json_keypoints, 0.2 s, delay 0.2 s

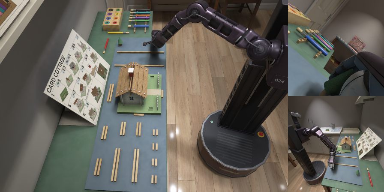R -151 -704 49, -39 -18 -90, -85 -31 43, 22, tips 13 21 104, 20 55 105, 5 56 105, -8 34 50, -18 33 45. Base. Camera 873 -373 877, -56 -23 -80, -33 94 -5
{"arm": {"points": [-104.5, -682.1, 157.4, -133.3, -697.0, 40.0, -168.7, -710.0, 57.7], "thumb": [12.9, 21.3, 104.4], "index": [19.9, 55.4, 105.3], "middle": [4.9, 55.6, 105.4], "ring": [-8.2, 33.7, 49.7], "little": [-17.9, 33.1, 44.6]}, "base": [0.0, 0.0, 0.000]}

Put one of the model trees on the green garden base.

{"arm": {"points": [-97.4, -679.2, 168.1, -131.7, -696.4, 53.6, -154.9, -705.0, 65.1], "thumb": [14.9, 39.3, 99.4], "index": [18.8, 46.9, 103.0], "middle": [4.5, 45.5, 101.4], "ring": [-8.2, 34.7, 47.4], "little": [-17.9, 34.1, 43.3]}, "base": [0.1, 0.0, 0.000]}
